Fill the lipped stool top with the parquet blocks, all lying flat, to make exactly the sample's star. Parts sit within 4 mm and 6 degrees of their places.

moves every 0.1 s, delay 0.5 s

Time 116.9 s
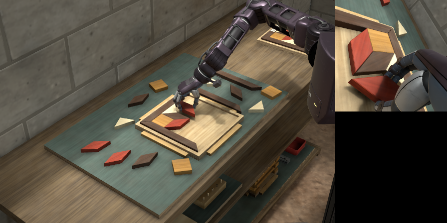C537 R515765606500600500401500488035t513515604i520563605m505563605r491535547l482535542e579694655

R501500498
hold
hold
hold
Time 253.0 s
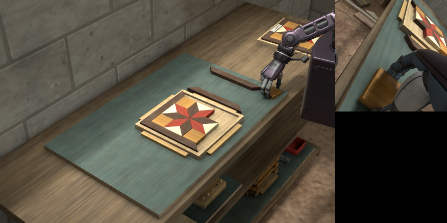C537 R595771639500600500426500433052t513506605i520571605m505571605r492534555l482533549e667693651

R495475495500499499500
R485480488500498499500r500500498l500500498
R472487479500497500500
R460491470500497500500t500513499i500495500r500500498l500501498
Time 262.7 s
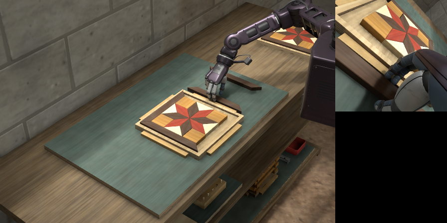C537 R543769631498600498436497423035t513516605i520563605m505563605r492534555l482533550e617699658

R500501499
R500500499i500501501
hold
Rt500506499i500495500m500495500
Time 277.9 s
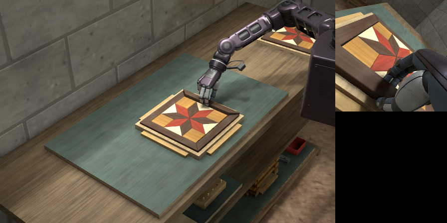C537 R534766615490598483439480424023t513520605i520556605m505556605r492536547l482535543e608699656

R500500500499501504500
R500500499
hold
hold
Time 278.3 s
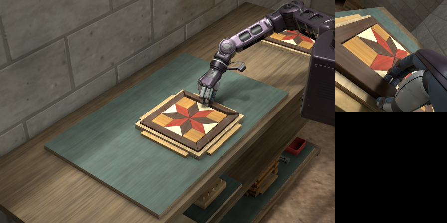C537 R533766616486597480439475424023t514520605i520556605m505556605r492536547l482535543e610702656

R500501499t500507498i500497499m500498499
Rt501500500i500499500m500499500
Rt500498500i500502500m500502500
Rt500495500i500504500m500504500
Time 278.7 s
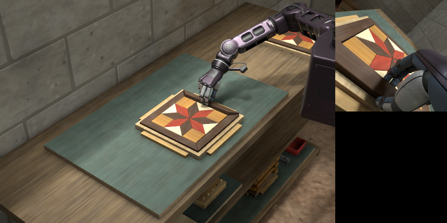C537 R534766616483596479440472425023t514521605i520556605m505556605r492536547l482535543e612703656

Rt500495500i500504500m500504500
Rt500495500m500503500
Rt500494501
Rt500493501
R500500499
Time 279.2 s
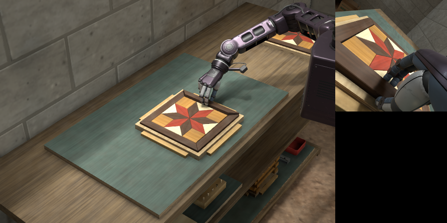C537 R533766616482596479440472425025t514520604i520558606m506558605r492536547l482535543e612703656

R501499499t499492501
R500493497506499495500
R498485495517499485500t499494500e471452497
R497482496520500484500t499500500i500501500r500499502l500499502
R498489499513501491500t499504500r500498503l500499503
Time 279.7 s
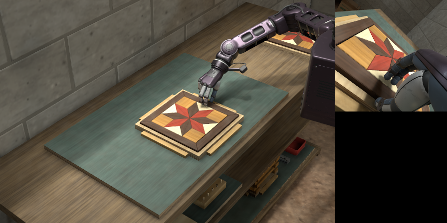C537 R533766616482596479440472425031t514518604i520561606m506562605r492536547l482535543e612703656

Rr500498506l501498505
Rl500500503
Rl500500503
Rr500500502
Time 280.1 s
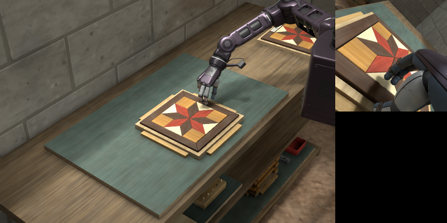C537 R533761615497600496438495422038t513511605i520562606m506562605r492536547l481535543e603689655

Rt500501499r500500502
R500499498l501499502
hold
Rr500500501
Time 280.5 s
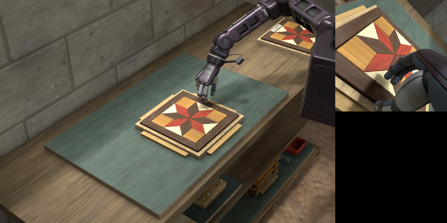C537 R533760616499600500437499422034t513515605i520562606m506562605r492534553l482534547e602687654

R500500498
hold
R500498499t500494500i500506499m500506500
R501487500500500499500t500482500i500518499m500518500
R503475502t500475500i500523500m500527500e508484502
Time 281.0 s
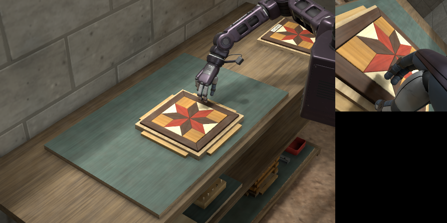C537 R533760616499600500437499422033t513516604i520562606m506562605r492534555l482533550e602687654

R507466507t500479499e513480503
R512463512
R516464517i500504499
R518467520
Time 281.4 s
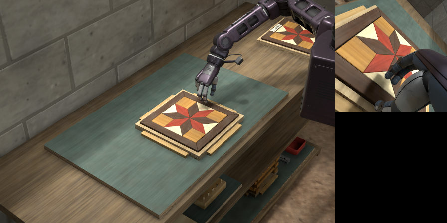C537 R533759616500600500437500422045t513510604i520569605m506568605r492534556l482533550e602686654

R516473519
R514479516
R510487511
R506492506
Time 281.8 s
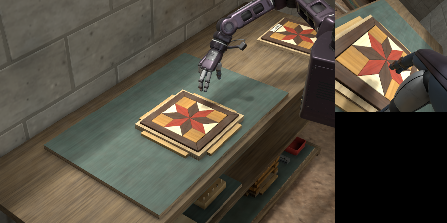C537 R538744621500600500437500422080t513490603i520586605m506590605r492534556l482533550e610678656

R502496503
hold
hold
hold
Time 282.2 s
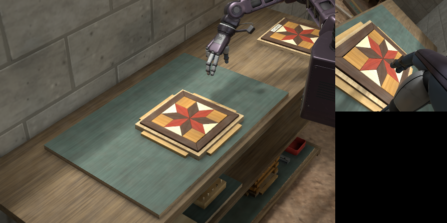C537 R543736628500600500437500422080t513490603i520589604m506590605r492534556l482533550e618677658

hold
hold
R501500499
hold
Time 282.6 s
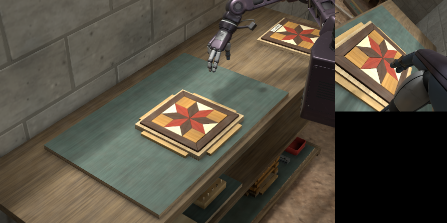C537 R544734629500600500437500422080t513490603i520589604m506590605r492534556l482533550e620677658

hold
hold
hold
hold
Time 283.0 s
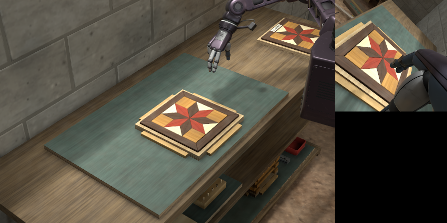C537 R544734629500600500437500422080t513490603i520589604m506590605r492534556l482533550e620677658

hold
hold
hold
hold
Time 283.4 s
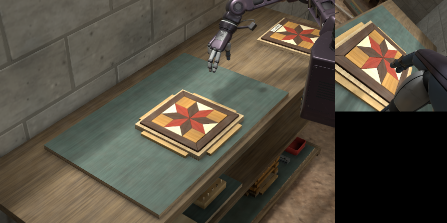C537 R544735629500600500437500422080t513490603i520589604m506590605r492534556l482533550e620677658

done
